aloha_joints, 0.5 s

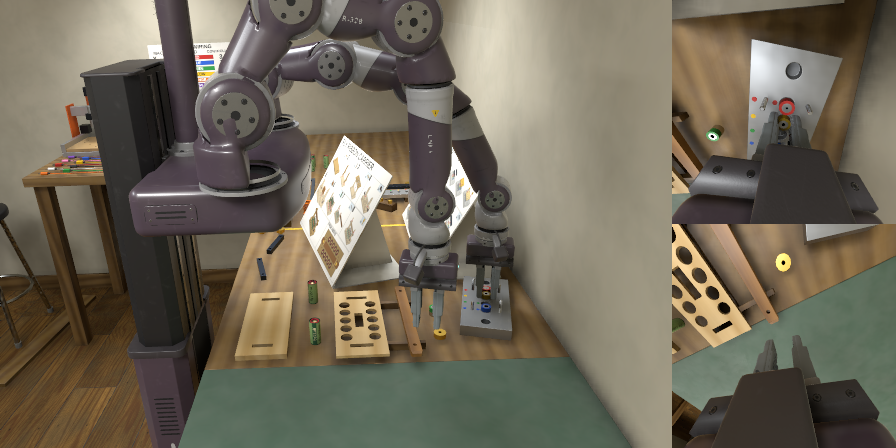R joints -8 31 57 88 4 3 -71, 350 -148 970, 0 0 -100, 96 -27 0, 25. L joints -16 82 8 62 1 28 90, 519 56 900, 0 -1 -100, 96 -27 0, 19. Torso joints 934. Base. Camera 193 -939 1488, 0 92 -39, 100 -2 -3
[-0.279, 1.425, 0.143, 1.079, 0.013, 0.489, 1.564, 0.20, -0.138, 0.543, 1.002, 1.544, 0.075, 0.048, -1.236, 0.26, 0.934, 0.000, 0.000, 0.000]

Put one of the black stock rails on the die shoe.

[-0.279, 1.341, 0.160, 1.149, 0.012, 0.486, 1.565, 0.36, -0.138, 0.541, 1.003, 1.545, 0.076, 0.047, -1.237, 0.26, 0.934, 0.000, 0.000, 0.000]
